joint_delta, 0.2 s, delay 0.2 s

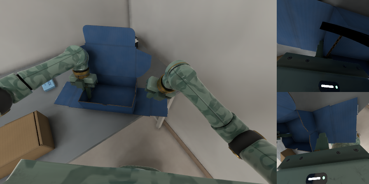R joints 40 17 -46 111 78 -113 100, 443 -19 80, 20 38 -90, -3 -92 -40, 0. L joints 59 42 -63 81 116 -125 77, 455 291 17, -32 1 -95, -3 -100 0, 3. Torso joints 321. Base. Camera 142 5 545, 56 5 -83, 9 -100 0

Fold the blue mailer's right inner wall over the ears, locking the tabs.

R403657613534655540356500 L494493499486494503492497 B500500500
